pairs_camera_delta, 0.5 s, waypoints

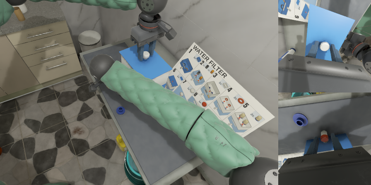R -66 -8 745, 25 35 90, -59 -68 43, 41. L 25 -145 644, -5 57 82, -81 46 -37, 39. Camera 664, 5 -57 -82

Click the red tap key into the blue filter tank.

R: position x=+3 y=-12 z=-53 rotation rx=-0.4 ry=-0.1 rz=-0.1 grip=+29 | L: position x=-3 y=-25 z=-19 rotation rx=+0.1 ry=+0.4 rz=+0.6 grip=+31
